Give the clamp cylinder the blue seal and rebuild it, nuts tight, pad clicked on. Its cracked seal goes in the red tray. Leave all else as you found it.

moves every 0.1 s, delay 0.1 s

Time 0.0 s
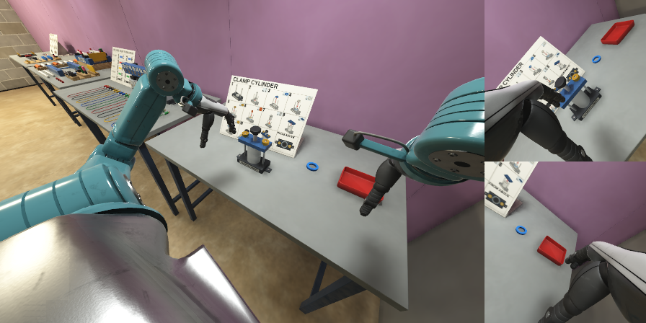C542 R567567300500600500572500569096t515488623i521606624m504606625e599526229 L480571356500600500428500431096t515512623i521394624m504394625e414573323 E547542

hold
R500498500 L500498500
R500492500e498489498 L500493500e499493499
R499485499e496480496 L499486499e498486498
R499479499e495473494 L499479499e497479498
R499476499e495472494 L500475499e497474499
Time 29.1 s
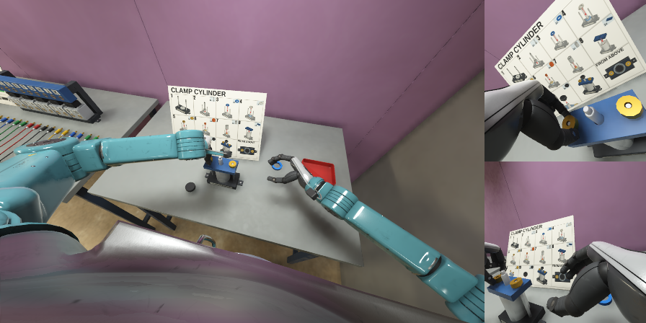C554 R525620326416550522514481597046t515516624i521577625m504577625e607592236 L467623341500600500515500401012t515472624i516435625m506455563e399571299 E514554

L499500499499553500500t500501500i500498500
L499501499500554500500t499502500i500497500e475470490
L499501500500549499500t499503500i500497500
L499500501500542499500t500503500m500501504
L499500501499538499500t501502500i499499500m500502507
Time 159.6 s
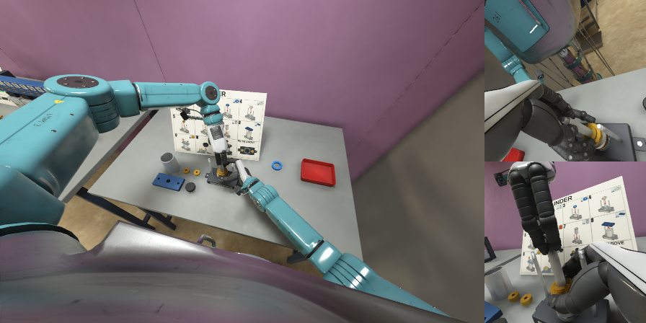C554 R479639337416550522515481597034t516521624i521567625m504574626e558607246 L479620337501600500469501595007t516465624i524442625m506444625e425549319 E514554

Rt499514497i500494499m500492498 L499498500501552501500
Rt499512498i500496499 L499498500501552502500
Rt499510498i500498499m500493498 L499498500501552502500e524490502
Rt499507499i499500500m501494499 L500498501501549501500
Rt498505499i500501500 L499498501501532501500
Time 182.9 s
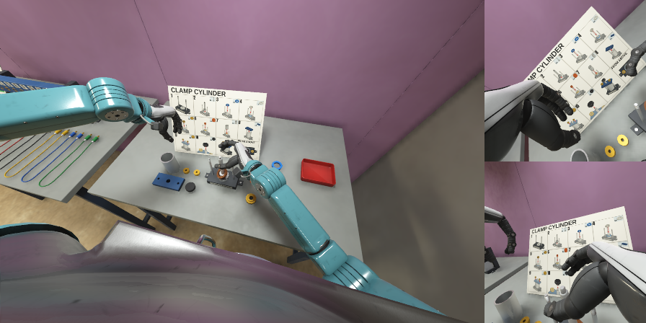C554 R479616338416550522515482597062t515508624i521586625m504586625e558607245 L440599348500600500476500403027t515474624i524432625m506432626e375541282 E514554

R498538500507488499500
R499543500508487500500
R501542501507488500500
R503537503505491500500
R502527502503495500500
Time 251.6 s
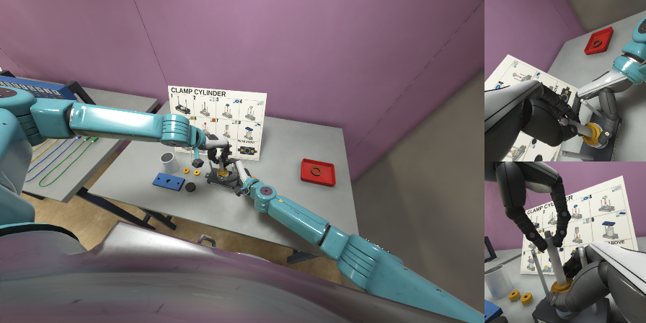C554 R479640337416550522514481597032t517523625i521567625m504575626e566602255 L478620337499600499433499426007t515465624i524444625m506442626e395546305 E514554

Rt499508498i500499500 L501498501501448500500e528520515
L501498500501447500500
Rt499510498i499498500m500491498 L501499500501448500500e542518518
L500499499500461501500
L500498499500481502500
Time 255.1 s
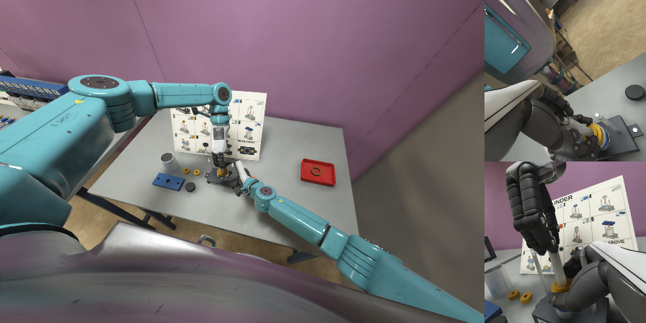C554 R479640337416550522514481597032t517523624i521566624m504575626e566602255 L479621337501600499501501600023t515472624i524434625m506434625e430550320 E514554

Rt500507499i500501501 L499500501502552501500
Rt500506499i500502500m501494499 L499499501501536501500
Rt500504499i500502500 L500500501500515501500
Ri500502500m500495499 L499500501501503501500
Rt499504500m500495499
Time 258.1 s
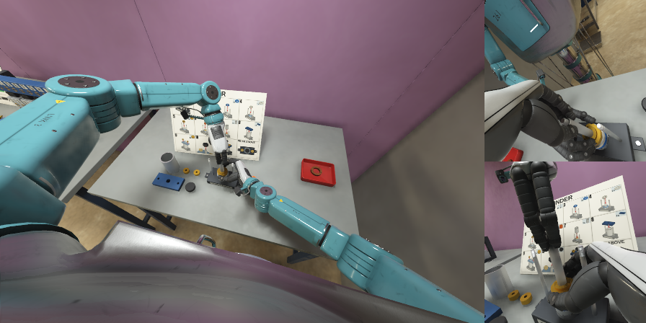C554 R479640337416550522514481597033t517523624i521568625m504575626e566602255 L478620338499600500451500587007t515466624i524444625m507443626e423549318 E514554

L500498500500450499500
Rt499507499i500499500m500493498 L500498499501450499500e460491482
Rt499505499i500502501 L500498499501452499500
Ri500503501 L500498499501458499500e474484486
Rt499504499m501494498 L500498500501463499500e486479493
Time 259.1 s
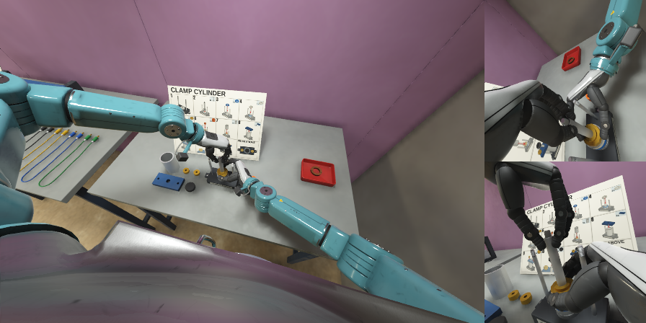C554 R479640337416550522514481597034t517522625i521569625m504575626e566602255 L479620337500600500408500461007t514466624i523444625m507443626e396541306 E514554

Rt499503499 L500498501
Rt499505499i500499499m500494498
Rt500508499i500497499m500493498
Rt500511498i500495499m500492498
Rt500514497i500494499m500491497 L500499500500490500500e497511496
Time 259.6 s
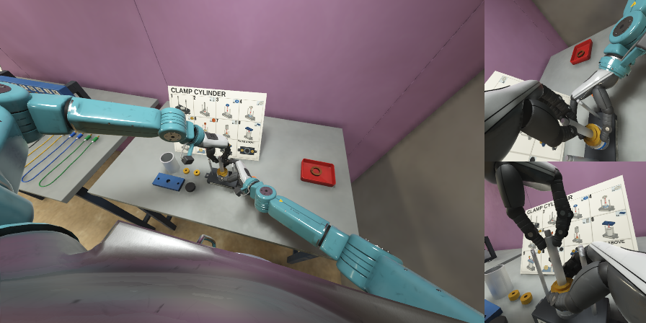C554 R479640337416550522514481597033t517523624i521568624m504575626e566602255 L478620338500600500413500451007t514466624i523444625m507443626e394544305 E514554

Rt500512497i499496499 L501499499500472500500m499510495e496527492
Rt500509498i499500500m500492498 L500498499500464500500
Rt500507499i500502501 L499497501501476500500t506485496i499505498m499511495
Ri500502501m500493498 L500498501501491500500
Rt500506499i500502500
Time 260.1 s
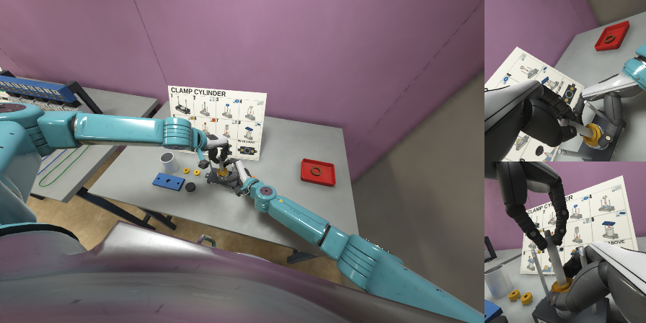C554 R479640337416550522514481597032t517524624i521566625m504576626e566602255 L478620338500600500438500422007t513466624i523446625m507442626e394553303 E514554

Rt500504499i500502500m500493498
Rt500503499i500503500m500494498
Ri500502500 L500499500500485500500t506486495m499512493
Rt500507499i500498500m500492498 L500499500500465500500
Rt500512498i500495499m500491498 L501498500500466500500
Rt501518496i500491498m500489497 L501498500501483500500
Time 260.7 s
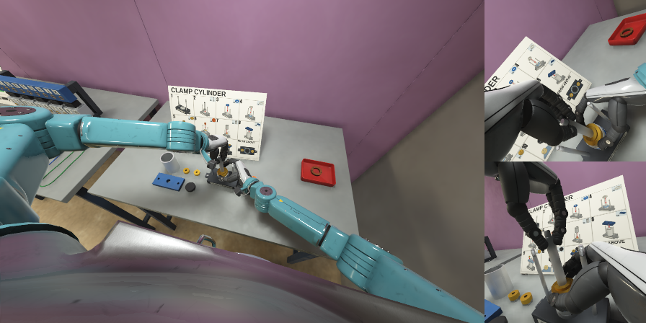C554 R479640337416550522514481597034t516523624i521569625m504575626e566602255 L478620338500600499458500409007t513466624i524446625m507442626e397556304 E514554

Rt501516497i500494499
Rt501512497i500497499m501490497
Rt501509498i499500500m501491497
Rt500505499i500502501m500492498 L500499500500493500500t507485495i499503499m498514493
Rt500504499i500503501m500493498 L500499500499474500500
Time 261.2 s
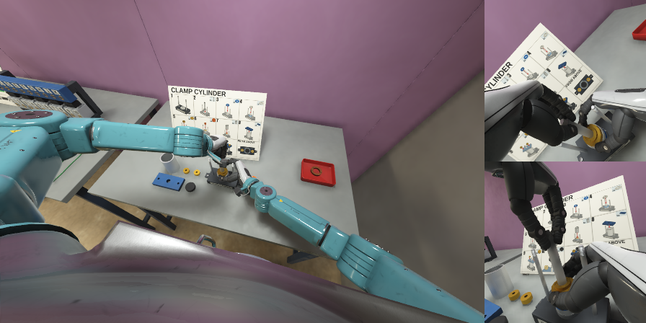C554 R479640337416550522514481597031t517524624i521565624m504576626e566602255 L479620338500600500471500404006t516465624i523447624m507441626e399558305 E514554

L500499500500463500500t502487495i500502499e530514513
Rt500503499i500503500 L501498499500474501500t498490497i499503499
Rt500507499i500501500m500496499 Lt496493498m500503500
Rt501513498i500497499m500495499
Rt502518497i500494499m500494499 L498501499500500500500t497493497i499506498
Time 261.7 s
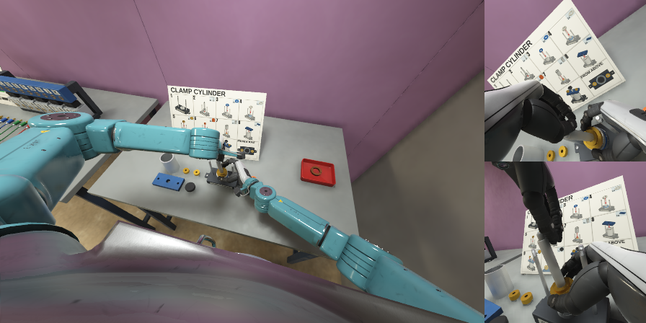C554 R478640336416550522514480597036t516520624i521569625m504573625e566602255 L479619338500600500510500400000t519457622i523447624m505451621e408562309 E514554

Rt502519496i500493498 Lm500503499
Rt501515497i500497499 L500502499
Rt501512498i499499500 Lt498497499i500503499m500500499
Rt501510498i499501500m500495498 Lt497508501i501494500m501490501
Rt501508499i500502501m500495499 Lt497518503i501485501m501482502
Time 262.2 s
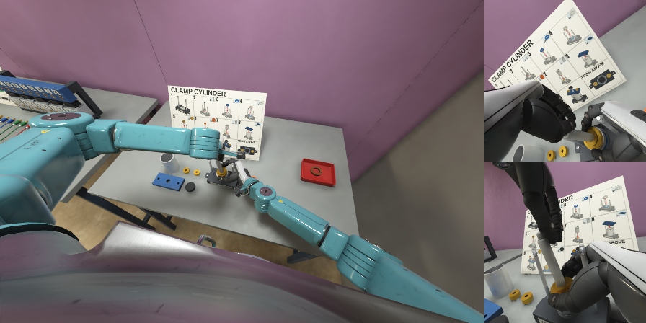C554 R479640336416550522514480597033t517522625i521566625m504574626e566602255 L479619338500600500510500401000t518456622i523446625m505449623e408562309 E514554

Rt501507499m499496499 Lt497521503i501485501m501482502
Lt497519502
Rt499505499m500495499 Lt499509501i500495500
Rt499504499i500501500 Lt500502500
Rt498503500m501496499 Lt500498500
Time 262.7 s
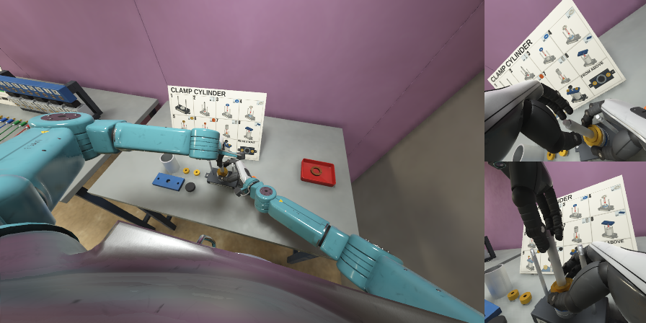C554 R479640337416550522514481597034t517522625i521568625m503575626e566602255 L479619338500600500510500400034t515479625i524430626m507430625e408562309 E514554

hold
Lt500499500
hold
Rt500503499i500501500
hold
Rt500502500m500497500 Lt500499500i500501500
Rt500501500i500499500m500499500 Lt501494499i499503499m500502499
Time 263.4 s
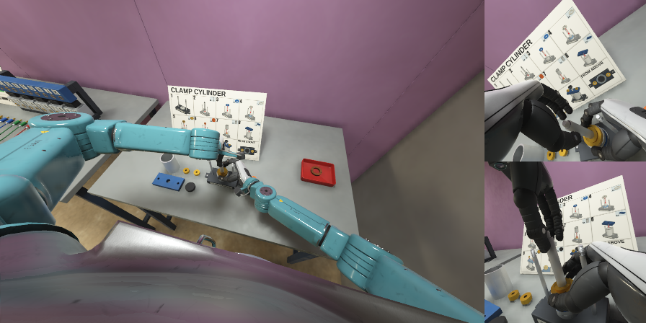C554 R479640337416550522514481597035t516522625i521570625m503574626e566602255 L479620338500600500510500400032t515477624i524429626m507430625e408562309 E514554

Rt500499500i500499500m500501500 Lt500497500i500503500m500502500
Ri500501500m500502500 Lt500495499i500503500m500502500
Rt500498500i500503500 Lt500501500i500499500m500499500
Rt500497500i500504500m500502499 Li499500500m500500501
Rt500493500i500508500m500506499 Li500499500
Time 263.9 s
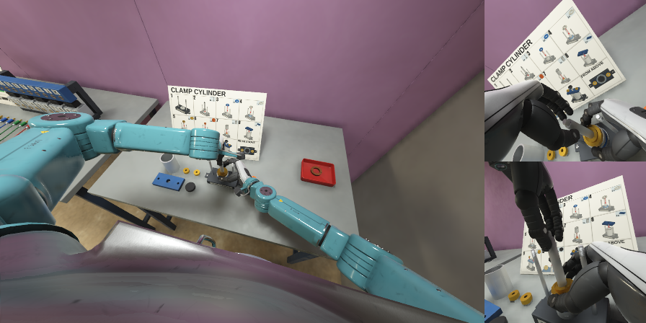C554 R479640337416550522514481597038t516520625i521571625m503577626e566602255 L479620338500600500510500400025t515472624i524433625m507432625e408562309 E514554

Rt499490500i500511500m501509499 Lm500501500
Rt499493500m501505500
Rm501501500 Li500501500
hold
hold
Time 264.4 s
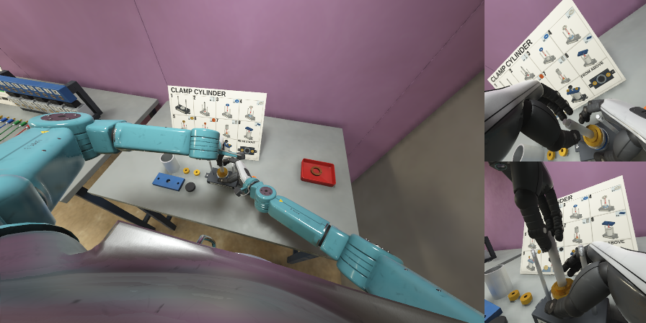C554 R479640337416550522514481597057t515511625i521583625m504583626e566602255 L479620338500600500510500400027t515474624i524432625m507432625e408562309 E514554

R504500499 L500497500500501500500
R516498496 L500487500500504500500
R529496492 L496477501500506500500
R539494489 L485472504500507500500
R545493489 L472473508500507500500
R550494494501499500500 L462480511500508500500
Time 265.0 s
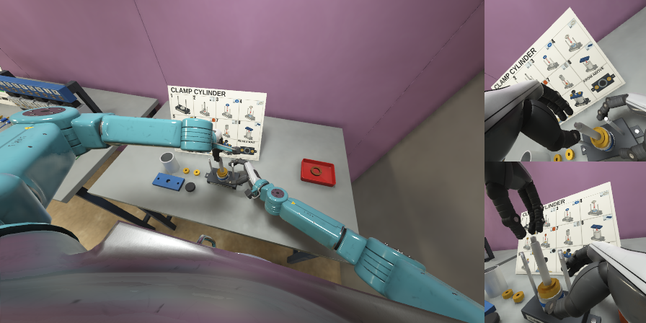C554 R490639334416550522514481597057t515511625i521583625m504583626e577601253 L476611338500600500502500400027t515474624i524433625m507432625e403558308 E514554

R553496499503498500500 L457486512500508500500
R554502502504498499500 L456488513500508500500
R546508504504498499500 L456487513500507500500
R527518503 L456488513500507500500
R509523501e478515487 L460489512500508500500
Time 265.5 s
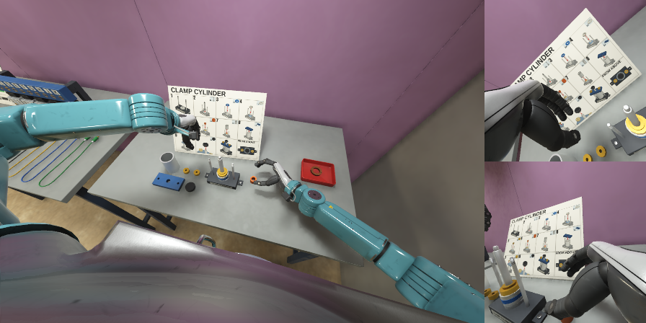C554 R516638333417550523512476596057t515511625i521583625m504583626e592600243 L454603345500600500488500401027t515474624i524433625m507432625e383547293 E514554

R500515500 L468492509500508500500
R500505500500500500500 L479495506500506500500
L491497503
L498499502500501500500
hold
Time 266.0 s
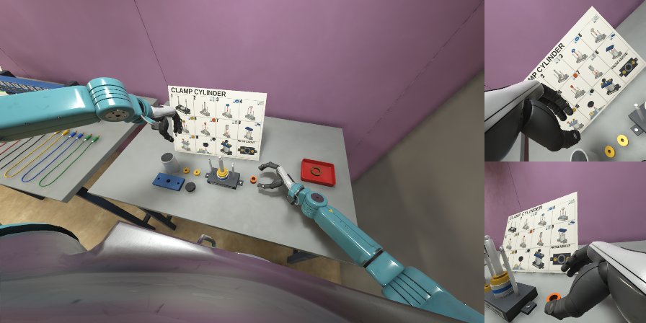C554 R519644334416550522511475596057t515511625i521583625m504583626e587604240 L440599349500600500477500403027t515474624i524433625m507432625e375542282 E514554

hold
hold
hold
R494505501t500504500i500496500m500496500
R487510503t500505500i500495500m500495500
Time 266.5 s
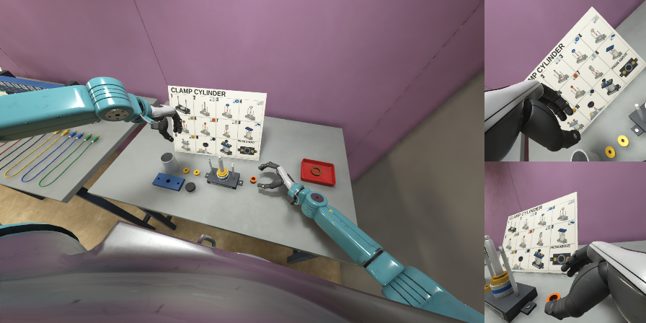C554 R519644334416550523511475596057t515511625i521583625m504583626e587604240 L440599349500600500476500403027t515474624i524433625m507432625e375542282 E514554

R484514504i500495500m500495500
R485515505i500499500m500499500
R490514503t500509498i500494499m500497499
R494512501t500502500i500498500m500498500
R498507500t500499500i500501500m500499500
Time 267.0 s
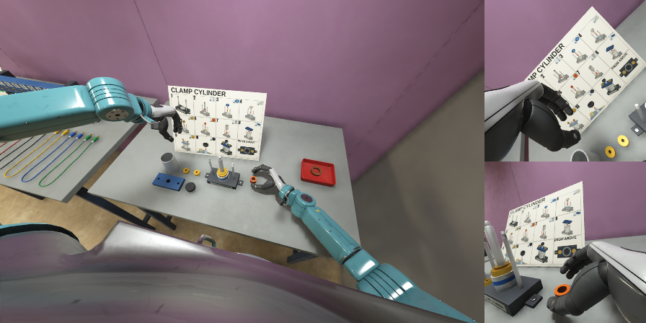C554 R512651335416550522511475596042t515519624i521575625m504577625e576607241 L440599349500600500476500403027t515474624i524433625m507432625e375542282 E514554

Ri500503500
hold
hold
Rt500503500i500498500m500497500
Rt500509500i500492501m500491500
Rt500512500i500489501m500488500
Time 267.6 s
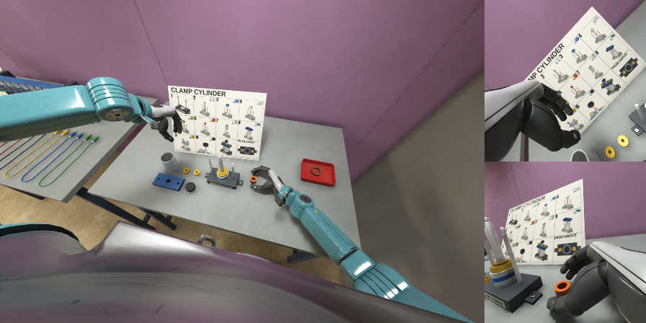C554 R512653335416550522511475596043t515518625i521576625m504575625e574607241 L440599349500600500476500403027t515474624i524433625m507432625e375542282 E514554

Rt500505500i500490500m500495500
Rt500504500m500496500
Rt500502499i500497499
Rt500507498i500496499m500497499
Rt500501500i499500500m500499500
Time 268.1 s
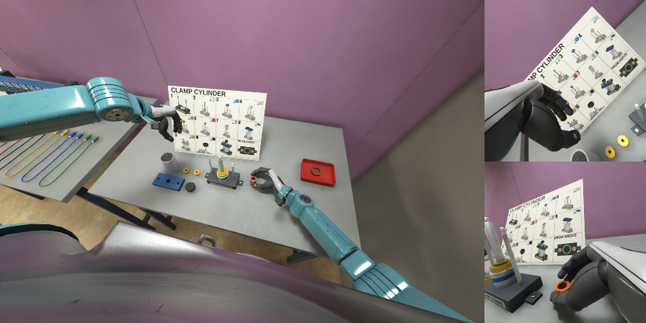C554 R512653335416550522511475596023t515527624i521565625m504566626e574607241 L440599349500600500476500403027t515474624i524433625m507432625e375542282 E514554

Rt500503500i500498500m500498499
Rt500506499i500497499m500496499
R500499500t500510497i500495498
R500489501t500508498
R500477501i500498500m500494499
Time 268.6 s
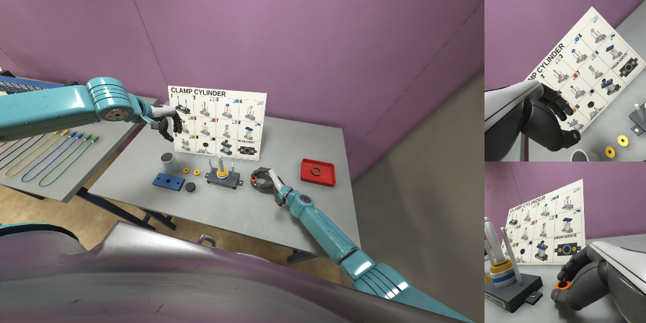C554 R512652335416550522511475596017t516531624i521560624m504566626e574607241 L440599349500600500476500403027t515474624i524433625m507432625e375542282 E514554

R500462501m500493498
R500452500i500499500
R500447500t499504499m500495498
R500447499t499502499i500501500
R499447499t498501500i500502501m500496499e534456529
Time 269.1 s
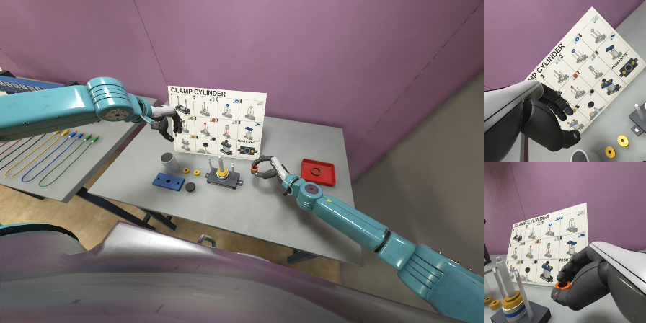C554 R511629336417550523512475596016t516530624i521558623m504566626e594596249 L440599349500600500476500403027t515474624i524433625m507432625e375542282 E514554

R495448500t498501500i500503501e524457528
R482454501e508465530
R468463502t499502500i500502501e492476531
R455478502t500502500m501498499e477491530 L499500500
R449491503e465502527
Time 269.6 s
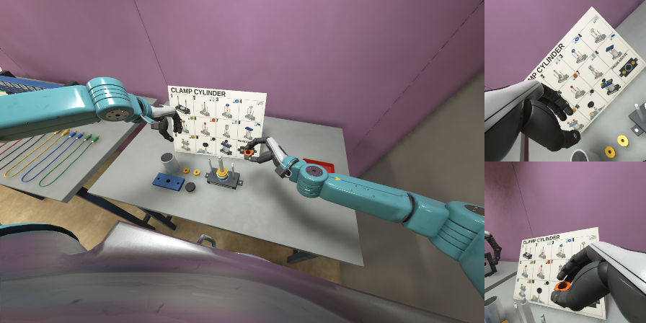C554 R502606336416550523511475596020t515528625i521562625m504565626e602577265 L440599349500600500477500403027t515474624i524433625m507432625e375542282 E514554

R447499503e459507522
R451502503t500502499e459509517
R467510502e469511507
R484516501i500501500e482512499
R496512500
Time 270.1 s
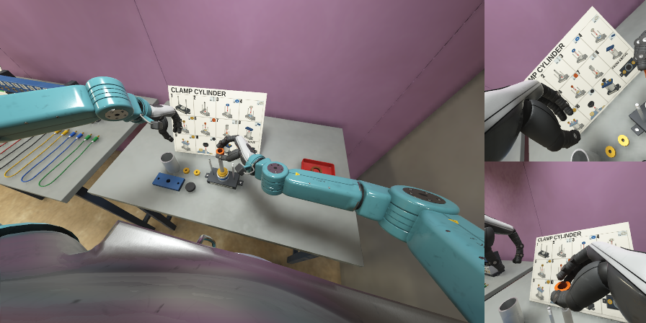C554 R480608337416550522511475596021t515528624i521562625m504565626e584580275 L440599349500600500477500403027t515474624i524433625m507432625e375542282 E514554

hold
Rt500502500
Rt500503500i500499500
hold
R500502500
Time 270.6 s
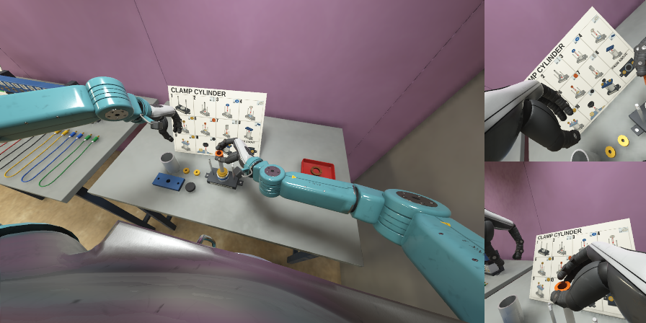C554 R479610337416550522511475596021t515528625i521563625m504565626e582582274 L440599349500600500476500403027t515474624i524433625m507432625e375542282 E514554

R499506500
R499509500t500502500
R500510501
R500513500i500501500
R500518500t500502499
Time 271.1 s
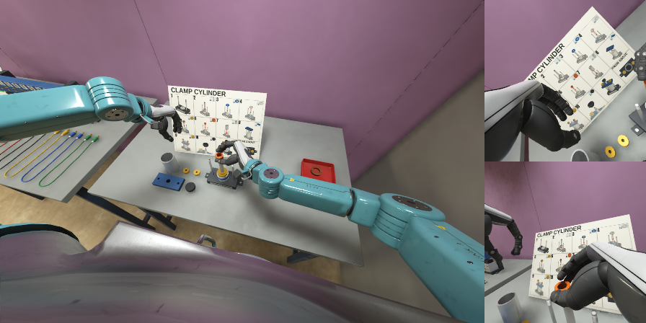C554 R479614337416550522511475596020t515528625i521562625m504565626e580584272 L440599349500600500476500403027t515474624i524433625m507432625e375542282 E514554

R500524500
R500531500e488518486
R500533500e486519485
R500530500e486518484
R500523500
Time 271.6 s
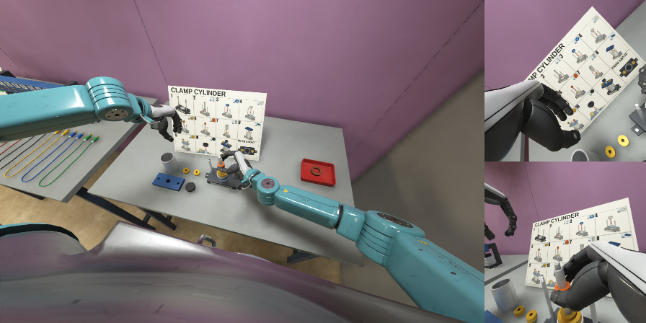C554 R479628337416550522511475596021t515528624i521563625m504565625e575592266 L440599349500600500477500403027t515474624i524433625m507432625e375542282 E514554

R500516500
R500509500m500499500
R500504500
hold
hold
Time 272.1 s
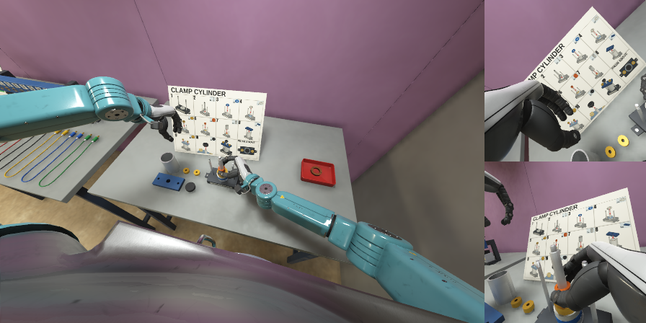C554 R479634337416550522511475596021t515528624i521563625m504565626e571598261 L440599349500600500476500403027t515474624i524433625m507432625e375542282 E514554

Rt500501500 Lt500504500i500496500m500496500
Rm500499500 Lt500509500i500490500m500491500
Rt500499500m500501500 Lt500514500i500486500m500486500
Rt500499500i500502500m500502500 Lt500517500i500484500m500484500
Rt500498500i500503500m500503500 Lt500515500i500485500m500485500
Rt500497500i500504500m500503500 Lt500510500
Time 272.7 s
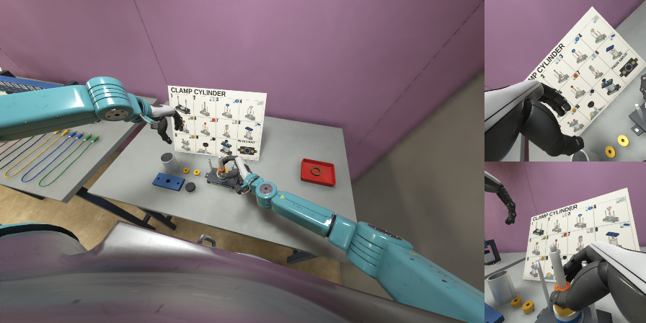C554 R479634337416550522511475596023t515527625i521563625m504566626e571597261 L440599349500600500476500403054t515488624i524418625m507418625e375542282 E514554

Rt500493500i500508500m500507500
Rt500490500i500511500m500510500
Rt500493500i500509500
Rm500504499
hold
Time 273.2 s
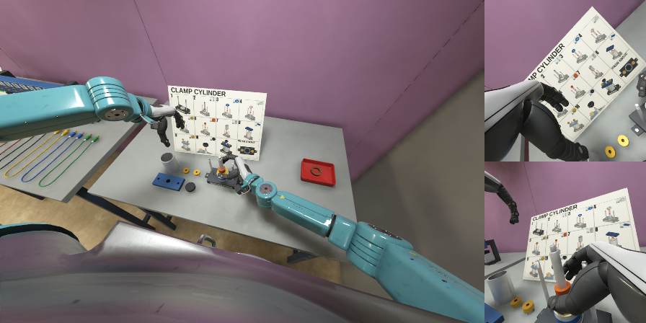C554 R479634337416550522511475596043t515517625i521575625m504577626e571597261 L440599349500600500476500403074t515498624i524409625m507409625e375542282 E514554

hold
R502500499 L500498500
R511498496 L500490500
R522497493 L498483500
R532495492 L490497502
R537494490 L481519504
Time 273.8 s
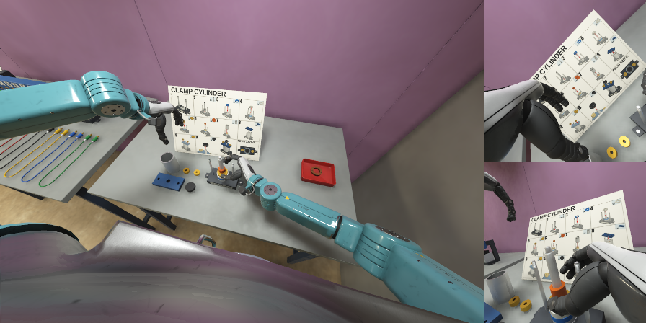C554 R483634336416550523511475596045t515517625i521577625m504577625e576597260 L440595349500600500476500403074t515498624i524409625m507409625e375541281 E514554

R541492489 L477534505
R543490489499500500500 L477540505
R545486489498501501500e542482488 L477541505
R545483490497501501500 L477542505
R544482490497501501500 L477541505
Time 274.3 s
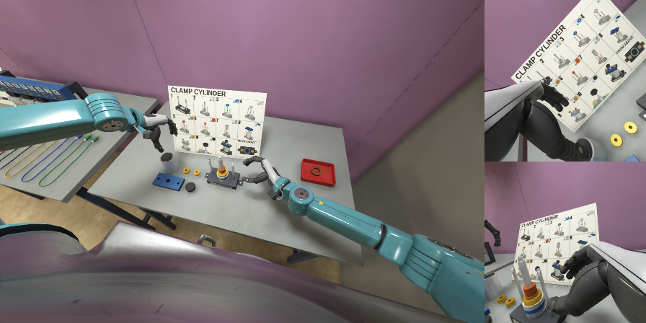C554 R505629330417550523512476596045t515517625i521577625m504577625e597592253 L429611351500600500476500403074t515498624i524409625m507409625e373543278 E514554

R541483491497501501500 L479538504
R533485493498501501500 L483530503
R523489495 L489521502
R512495497 L494511501
L498504501
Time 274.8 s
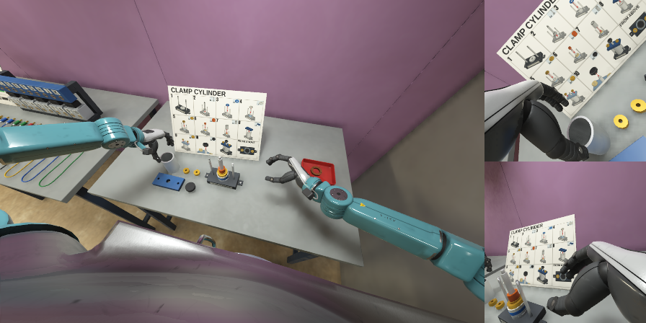C554 R524621326417550522514481597045t515517625i521577625m504577625e612582246 L419629353500600500476500403074t515498624i524409625m507409625e374546278 E514554

hold
L500500500
hold
L500505499
L500514499e504503507
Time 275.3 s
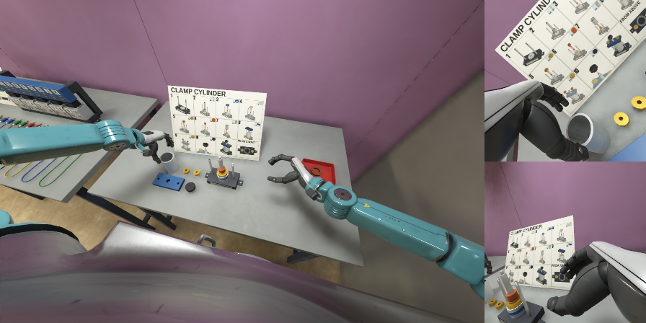C554 R525620326416550522514481597045t515517625i521577625m504577625e613581245 L418630353500600500476500403074t515498624i524409625m507409625e374547278 E514554

L500520499
L500518500
L500514499
hold
hold
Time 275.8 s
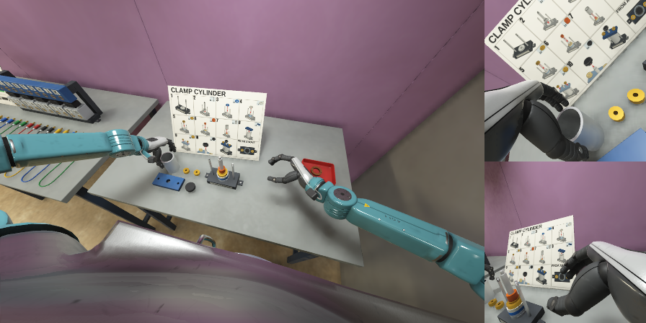C554 R525620326416550522514481597045t515517625i521577625m504577625e613581245 L418638353500600500476500403074t515498624i524409625m507409625e376549281 E514554

hold
Lt500493500i500506500m500506500
Lt500488500i500511500m500511500
Lt500487500i500512500m500512500
Lt500497500i500501500m500501500
Lt500494500i500501500m500501500
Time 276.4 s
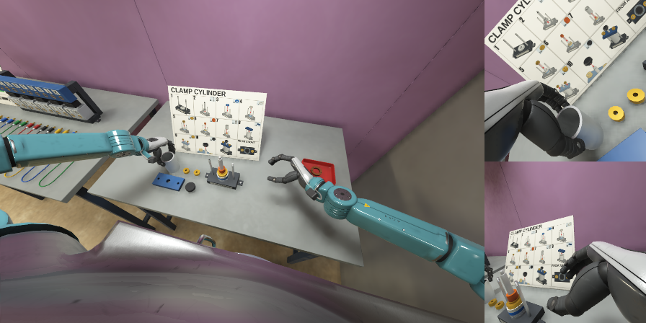C554 R525620326416550522514481597045t515517625i521577625m504577625e613581245 L418638353500600500476500403054t515488624i524419625m507419625e376549281 E514554

Lt501487499i499504500m500504499
Lt501482498i499508500m499508499
Li499508499
L500494500t501481497i499512499m500511498
L500484500m500511498
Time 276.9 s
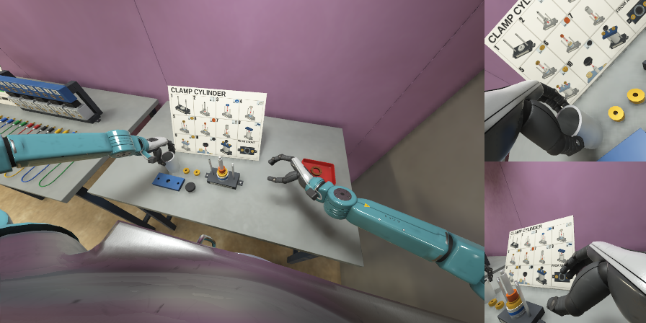C554 R525620326416550522514481597045t515517625i521577625m504577625e613582245 L418638353500600500476500403051t515485624i523419625m506419625e376549281 E514554

L500469500
L500456500
L500449501
R500500500 L500446500
L501446500
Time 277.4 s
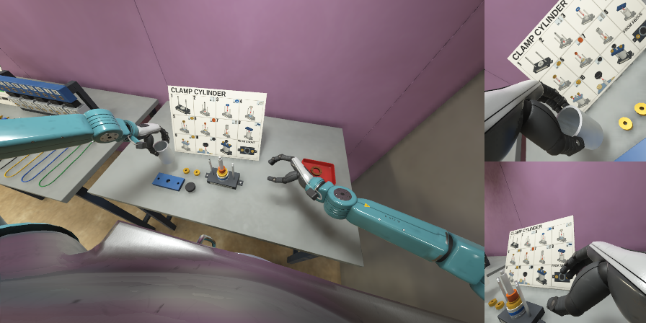C554 R525620326416550522514481597045t515517625i521577625m504577625e613582245 L418618353500600500477500403051t515485625i523419626m506420625e372543276 E514554

L504446499
L512450497
L524456494
L536467491t500480496
L546481489
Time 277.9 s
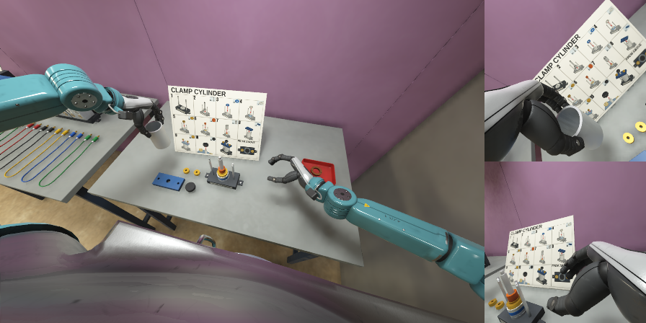C554 R525620326416550522514481597045t515517625i521577625m504577625e613582245 L425592351500600500477500403051t515485625i523419626m506420625e371538272 E514554

L551492488
L552497488e519507534
L552499487e522505536
L553499486
L553500486
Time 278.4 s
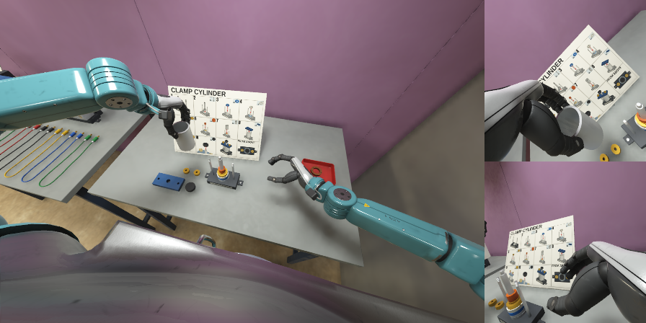C554 R525620326416550522514481597045t515517625i521577625m504577625e613581245 L452589344500600500477500403051t514485624i523420626m506420625e378541287 E514554

L553500487
L548506488
L541517489
L528530493
L512539496e513516505
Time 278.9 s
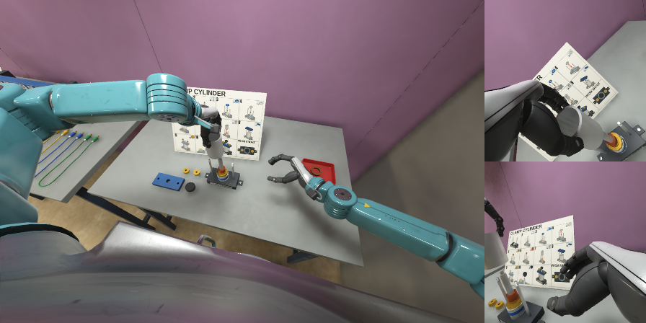C554 R525620326416550522514481597045t515517625i521577625m504577625e613581245 L477594338500600500477500403051t514485624i523420626m506420625e396547306 E514554

L502543499e503517498
L499543500e500519495
L500539500e502518496
L500530500
L500519499
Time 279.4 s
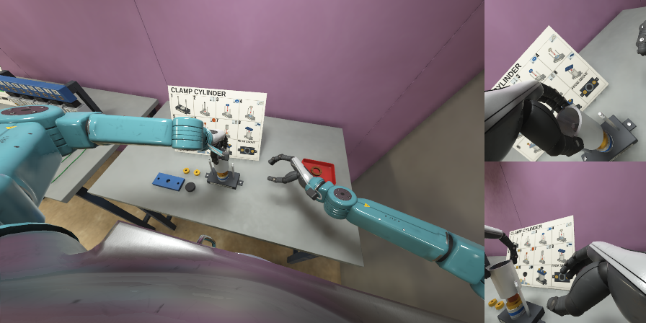C554 R525620326416550522514481597045t515517625i521577625m504577625e613581245 L479615338500600500477500403051t514485624i523420626m506420625e400556306 E514554

L500508499
hold
hold
hold
L499503500
L499507499
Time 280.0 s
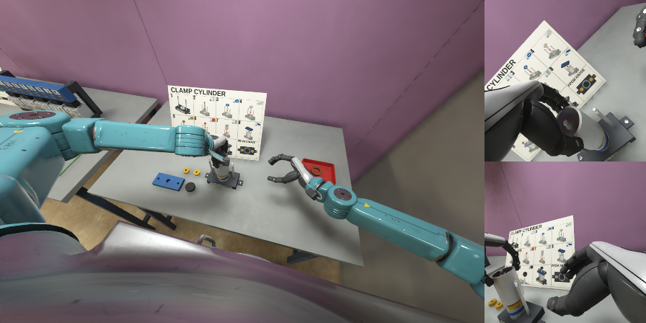C554 R525620326416550522514481597045t515517625i521577625m504577625e613581245 L479619338500600500476500403051t514485624i523420626m506420625e400559305 E514554

L500510499
L500510499
L500510500
L500511500
L500515500
